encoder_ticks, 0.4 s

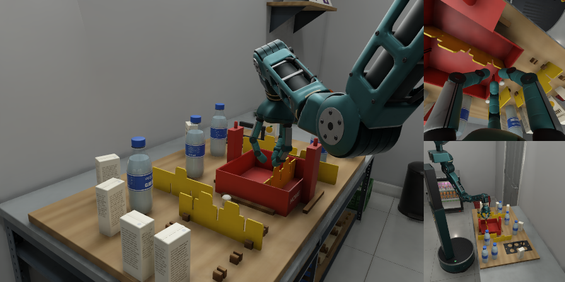R joints 57 22 90 -28 -89 -130, 292 -402 142, 4 6 -100, 38 92 7, 20, tips 0 -18 152, 16 9 152, -16 9 152. Torso joints 800. Base. Camera 265 352 434, 22 -92 -32, -97 -24 3
2694,2302,3069,1725,1034,572,20,0,-18,152,16,9,152,-16,9,152,800,0,0,2048

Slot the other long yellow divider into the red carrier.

2630,2202,3216,1768,1083,465,20,0,-18,152,15,9,152,-17,10,152,800,0,0,2048
